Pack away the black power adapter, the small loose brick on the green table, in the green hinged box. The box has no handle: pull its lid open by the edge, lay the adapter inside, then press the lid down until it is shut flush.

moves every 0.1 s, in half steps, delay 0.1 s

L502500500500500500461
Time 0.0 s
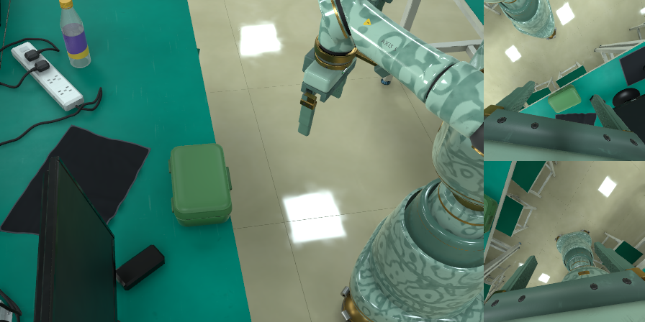C551 R574683507500600500557500582110e623634560 L537669421499600501443500418110e585618366

L500516502502504502500
L498542502504512506500
L494572502506518510500
R502498498 L492592504506524512500
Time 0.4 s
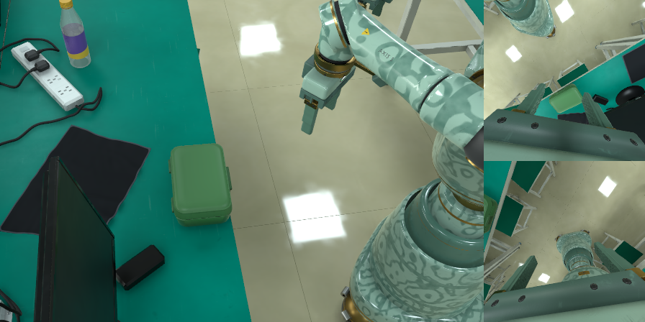C551 R574683507500600500557500582110e623634560 L537675422496600503439500421071e583621364

L492600508506528514500e470600460
L492602510508528516500
L488600514506528518500
L482594516504528522500
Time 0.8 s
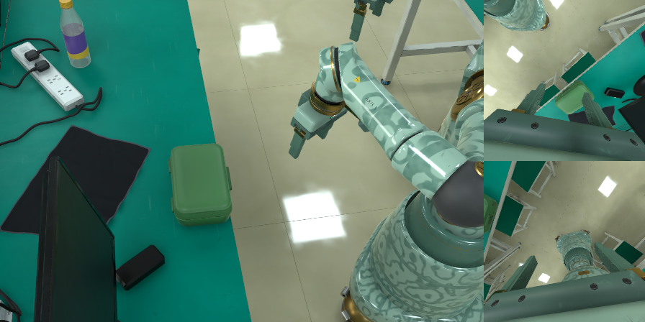C551 R574683507500600500557500582110e623634560 L534696423487599509425497433071e578640356

L474588518502528524500
L468578520502526526500
R500500500 L462568524500524528500
L458558526498522530500
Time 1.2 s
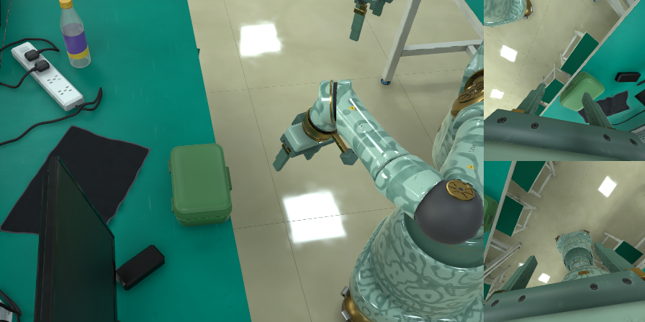C551 R574683507500600500557500582110e623634560 L528715427473595514415484449071e574650355

L456552528496520532500
L454550528496520532500
L454548526498518532500
L454548526498518532500
